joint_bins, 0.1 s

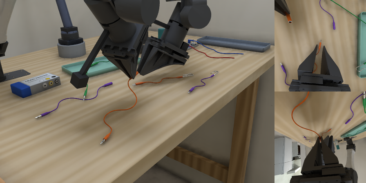R joints 13 43 61 80 49 -92, 470 -127 67, -19 62 -76, -97 -25 3, 6. L joints 29 41 77 55 60 103, 410 -37 40, -16 -48 -86, -95 31 1, 17. Camera 889 -493 266, -68 62 -40, 69 73 -4

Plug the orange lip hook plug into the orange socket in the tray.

128 128 128 128 128 128 0 128 128 129 126 128 128 57
